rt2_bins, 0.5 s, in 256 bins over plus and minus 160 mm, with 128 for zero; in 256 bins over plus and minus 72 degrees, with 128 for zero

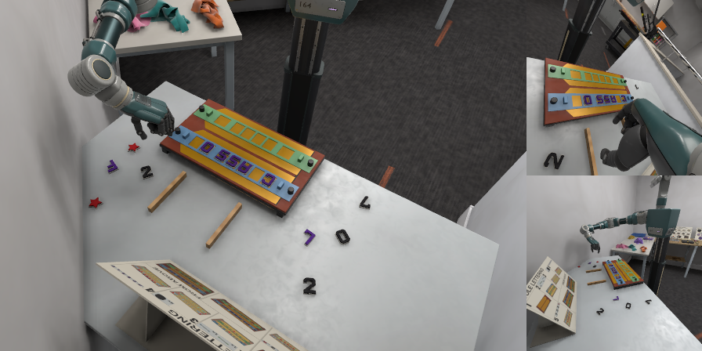R 508 -328 162, 7 3 -100, -43 90 0, 32, tips 15 14 124, 15 79 125, 7 44 74, -10 40 66, -21 40 59. Base. Camera 1121 36 886, -60 -8 -79, -21 98 6

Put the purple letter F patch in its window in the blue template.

0 132 96 123 127 129 55 171 128 128 128 128 128 128 128 128 128 128 128 128 128 128 128 128 128 128
